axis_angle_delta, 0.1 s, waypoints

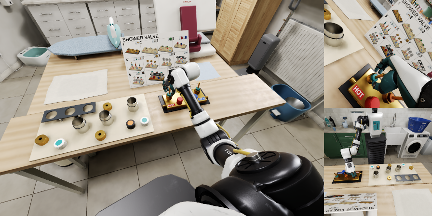R 551 -360 75, 0 0 -100, 100 9 0, 30, tips 15 25 124, 24 69 125, 6 70 125, -10 42 57, -22 41 52. Base. Camera 81 -42 630, 54 -32 -78, -48 -88 2

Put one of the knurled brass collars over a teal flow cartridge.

position: 0.5 0.9 4.0; gripper: 5.3; thumb: 0.0 -1.4 0.0; index: 0.0 1.3 0.0; middle: 0.0 1.3 0.0; ring: 0.0 -0.1 0.5; little: 0.0 -0.1 0.3
base: 0.0 0.0 0.0
